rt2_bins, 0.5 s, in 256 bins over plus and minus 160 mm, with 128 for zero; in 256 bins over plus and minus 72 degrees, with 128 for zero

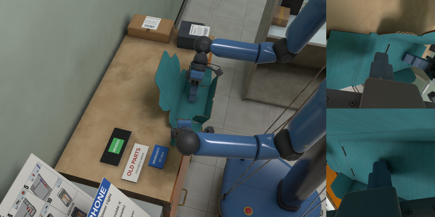R 476 -10 16, 0 60 -80, 1 -80 -60, 0. L 483 158 39, 21 -69 -69, 19 -66 72, 0. Base. Camera 379 818 1040, 16 -58 -80, -96 -27 1

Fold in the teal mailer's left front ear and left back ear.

0 128 128 128 128 128 128 255 187 120 123 128 128 128 255 128 128 128
